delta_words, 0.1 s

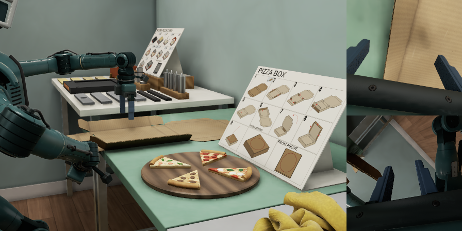R -299 437 1168, -34 49 80, -33 74 -59, 36. L -183 336 1520, -1 100 1, 39 2 -92, 108. Base. Camera 1198, 0 22 98, 100 0 0

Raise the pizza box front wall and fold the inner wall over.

R left 1 down 4 away 2 tipaway 0 L right 6 down 4 near 1 tipaway 1 B500500500
